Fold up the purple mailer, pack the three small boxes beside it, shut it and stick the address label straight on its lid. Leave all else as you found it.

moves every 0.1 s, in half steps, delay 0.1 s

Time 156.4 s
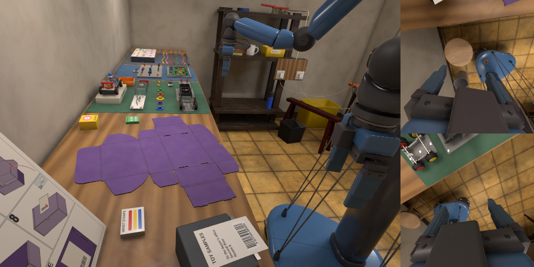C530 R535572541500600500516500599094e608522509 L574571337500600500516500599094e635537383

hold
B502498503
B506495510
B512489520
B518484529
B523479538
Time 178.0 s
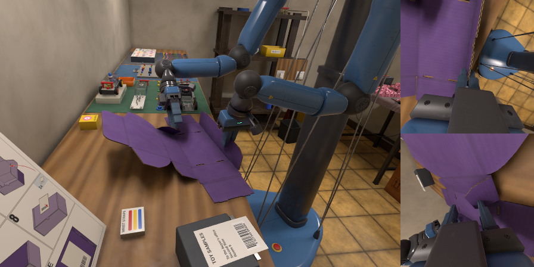C530 R485596430528567431475574562049e542544499 L529601418489597523593502538007e614551412

R496516483
R498506494
hold
R501494502
R515462514497500507500
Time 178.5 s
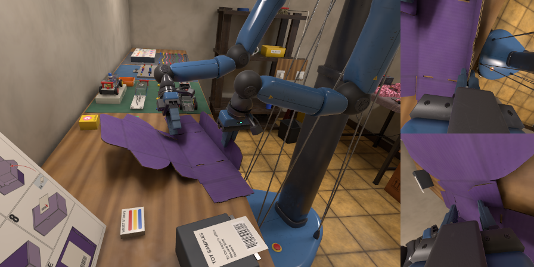C530 R485597429528567431475575562049e541543498 L529601418489597523593502538007e614551412

R528432527496498512503
R532438539499492516500
R528460544501486519505
R519484545505480521500
R515500546506476523507
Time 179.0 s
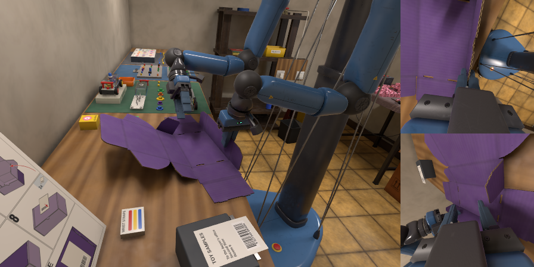C530 R493585439523571433457569559054e554548505 L529601418489597523593502538007e614551412

R512506545507474524500
R513508547507474524503
R512508545507474524500
R513508547509474523500
R511508546509474523500
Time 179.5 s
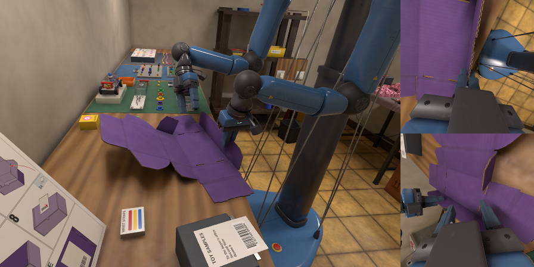C530 R496586452520580444430552549060e560550508 L529601418489597523593502538007e614551412

R510508546508474526505
R511508546508474526500
R510508546507476524500
R511508546507476524500
R512508545509474523505
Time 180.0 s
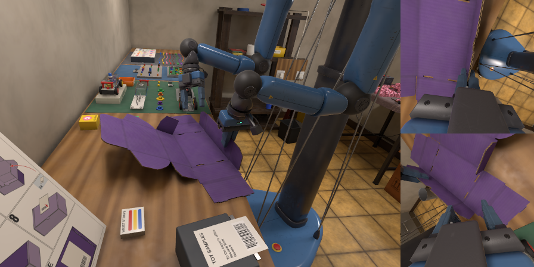C530 R500588465512588454410529532065e569551511 L529601418489597523593502538007e614551412

R514510541509474523500
R518510536508474526500
R519510531509474523500
R523512526509472520500
R525514522511472519500
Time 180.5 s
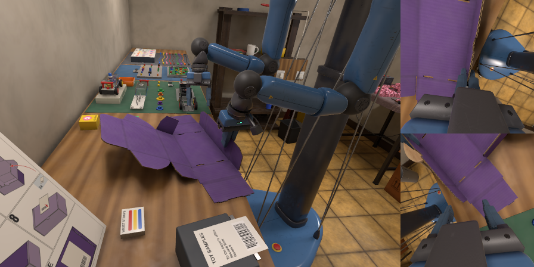C530 R505591475503593463401506508070e580551513 L529601418489597523593502538007e614551412

R527514518511472519500
R528514515511472519500
R529514514511472519500
R529514514511472519500
R529516509511472519500
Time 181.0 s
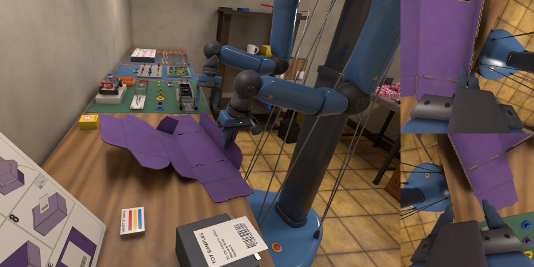C530 R513595480493596472403488481070e593550517 L529601418489597523593502538007e614551412

R529520499514474517500
R530524487519480513500
R529532465526488506500
R527536447530496501500
R498524455522500497500
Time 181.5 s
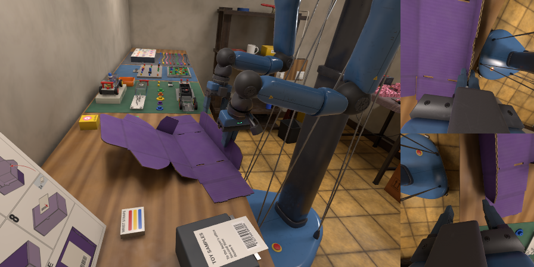C530 R521602473487599491408485463070e593549525 L529601418489597523593502538007e614551412

R469506473510500493500
R458496478505500489500
R458496475504500488500
R464496466504500488500
R475496457505500489500
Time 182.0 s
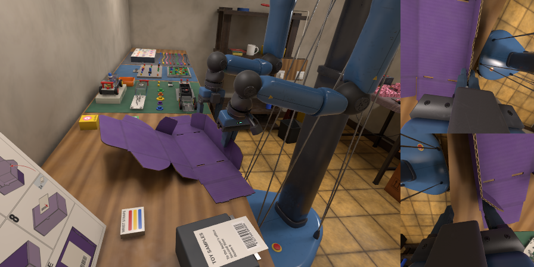C530 R512602466496600498408496462069e578551514 L529601418489597523592501539007e614551412

R487496450503500493500
R498498448501500494500
R509498450500500497500
R517500451498500501500
R517502459498500504500
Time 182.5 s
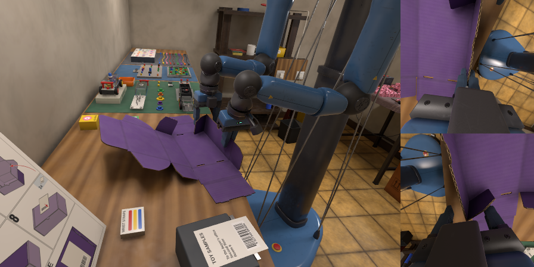C530 R513602453499600500407499462070e571551507 L529601418489597523592501538007e614551412

R513500466498500504500
R507500475
R503500483498500501500
R501500492498500501500
hold
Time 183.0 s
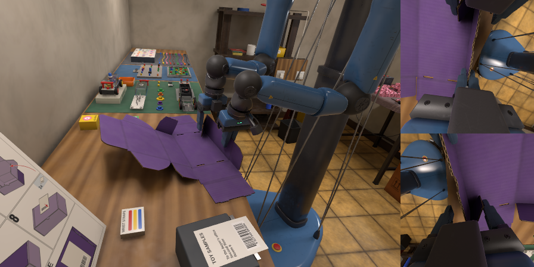C530 R515602447497600499407497463070e570551506 L529601418489597523592502538007e614551412

hold
R498502501500500500460
R498502501500500500460
R500500500500500500460
R499500498
R499500498500500500460
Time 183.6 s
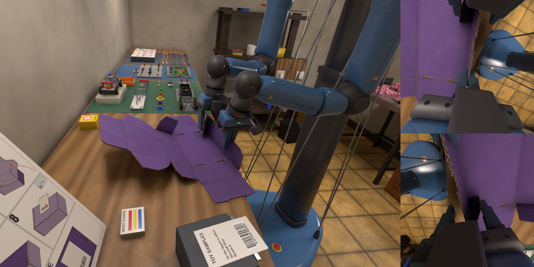C530 R515602447497600498407496463047e571551507 L529601418489597524592502538007e614551412

R499500498500500500460
hold
hold
hold
hold
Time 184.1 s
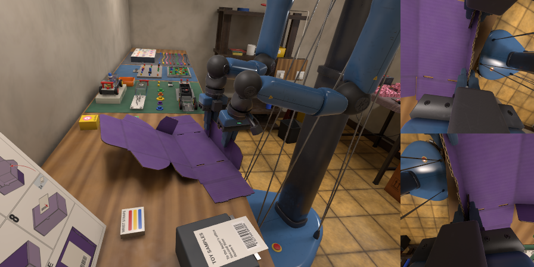C530 R515602447496600498407496463014e571551507 L529601418489597524593501538007e614551412

hold
hold
L503512500500502497533
hold
hold
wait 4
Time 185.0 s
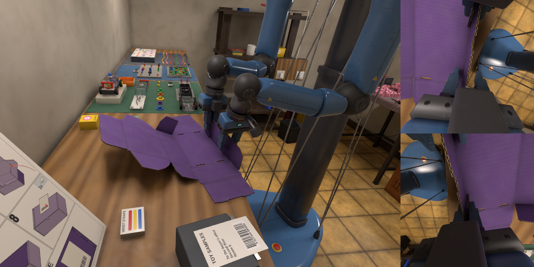C530 R515602447496600498407496463014e571551507 L529602418490597524593500537040e614551412

hold
L502498482
L511496443500498500500
L520494413
L523494403
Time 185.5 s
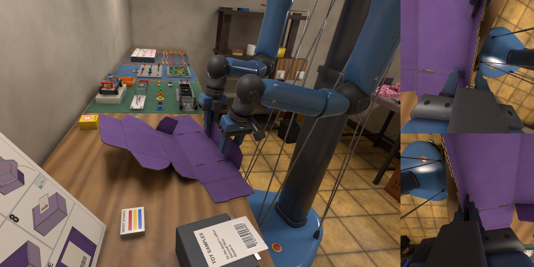C530 R515602447496600498407496463014e571551507 L531601407490597524593500538040e615551412

L508496417
L475498447
L450500477
L439500496
L439500514
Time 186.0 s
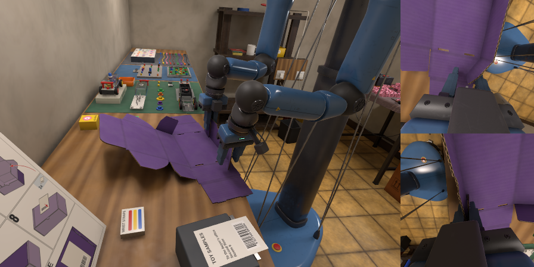C530 R515602447496600498407495464014e571551507 L524601395490597524593500538041e605550408

R501502502500496497500 L449498531
L464498547
L481500557
L495500555
L505500545
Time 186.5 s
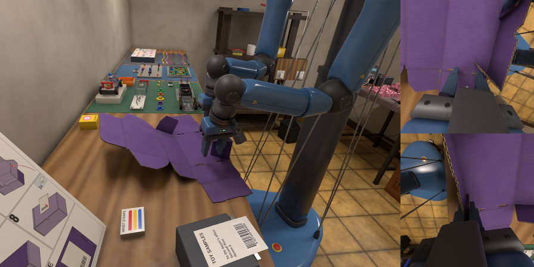C530 R515602447496600498407496463014e571551507 L516601407490597523593500538040e599550409

L510500532
L508500519
L505500511
hold
hold
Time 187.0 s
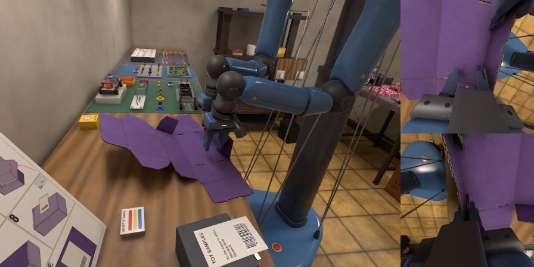C530 R515602447497600498407496462014e571551507 L517601412490597524593500538040e602550410

hold
L499482496503492500500
L495446489508478501500
L493428480513470501500
L497438471516468499500
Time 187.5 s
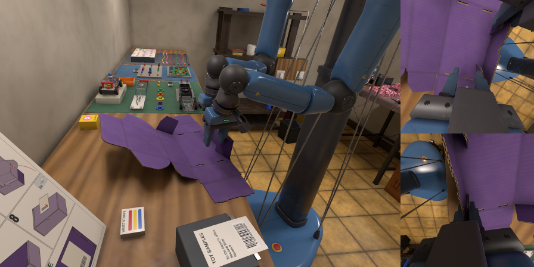C530 R515602447497600498407496462014e571551507 L517591410486595527586498550040e602550410

L503460459517468496503
L508482448517470493500
L510496442519472489506
L514502439519472489500
L512504440519470489500
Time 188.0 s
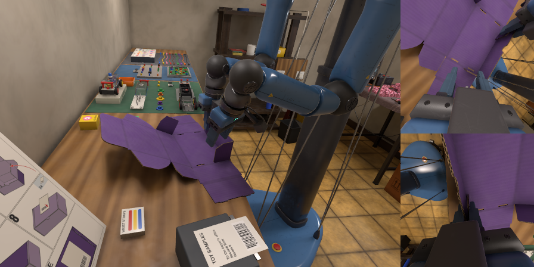C530 R515602447497600498407496462014e571551507 L519586396483590539568482571046e600549405

L509504443519470489500
L500502448518472490504
L493504459519472489500
L485504469518472487500
L481504477519472485500
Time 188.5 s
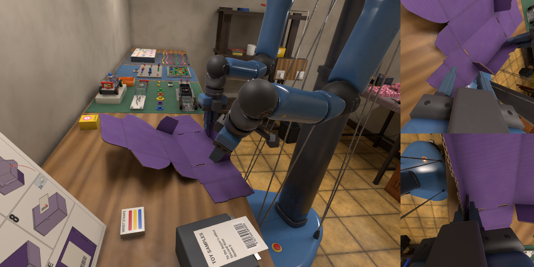C530 R515602447497600498407496462014e571551507 L518587383480584550543462581050e596548398

L477504482517474483500
L472504485517474483500
L469504487519472485500
L468504489519472485500
L466504490519474485500
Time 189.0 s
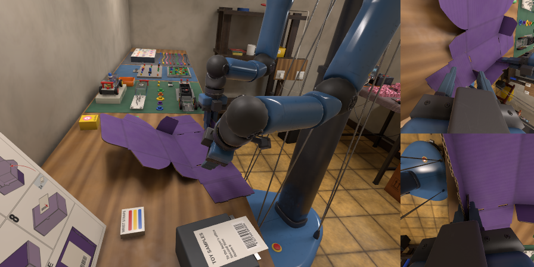C530 R515602447497600498407496462014e571551507 L511589379479577560515442580050e588544391

L465504488519474485500
L466504490519474485500
L466504490517472483500
L465506488517472483500
L465504488519474485500
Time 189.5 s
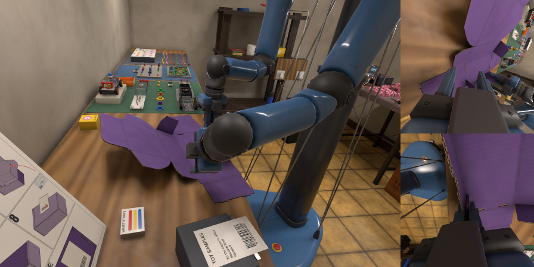C530 R515602447497600498407496462014e571551507 L501590376474570567485429569050e579538384

L471504491514478488500
L485502496
L497500500502498499500
hold
hold
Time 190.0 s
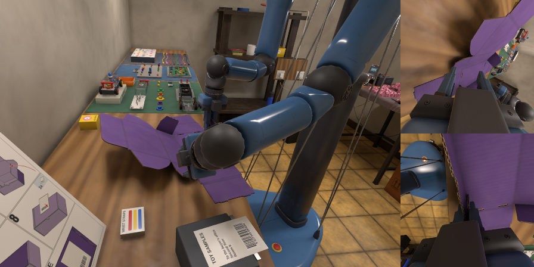C530 R515602447497600498407496462014e571551507 L497590375472567569474426562050e576536382

L497540507
L496574515
L498562514
L497532510
L490512524
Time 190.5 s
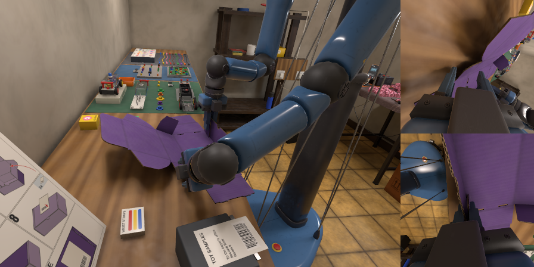C530 R515602447497600498407496462014e571551507 L496602377472567569475425562050e573533381

L484502543
L494484541
L509468530
L518464526
L521464529
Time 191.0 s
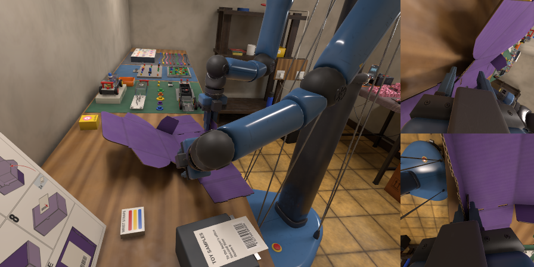C530 R515602447497600498407496463014e571551506 L496598387472567568474426562050e579539388

L515466543
L510470556
L501486565
L492502562
L484514550
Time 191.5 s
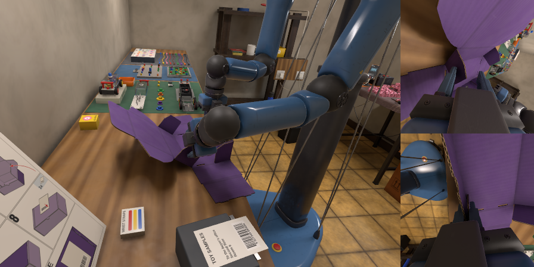C530 R515602447497600498407496462014e571551506 L498592401472567568474426562050e586544397

L476520539
L475526527
L478526518
L487518509
hold
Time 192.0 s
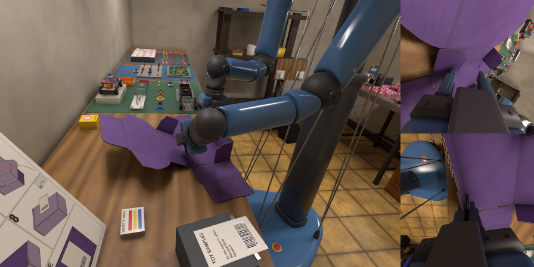C530 R515602447497600498407496463014e571551507 L493598408472567569474426562050e582543398

hold
L503492500
L516460501
L530428501
L530424498494500499500
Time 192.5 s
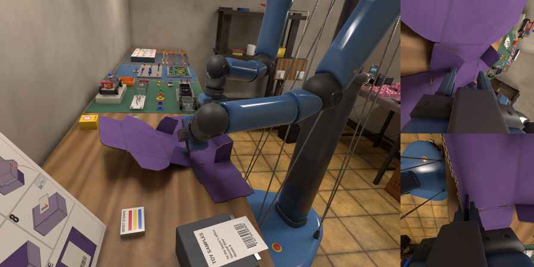C530 R515602447497600498407496463014e571551506 L496590408471567568474426562050e586545399

L521438492489500495497
L507464485481500491497
L495488482474500487500
L486500480469500487500
L484502477468500486495
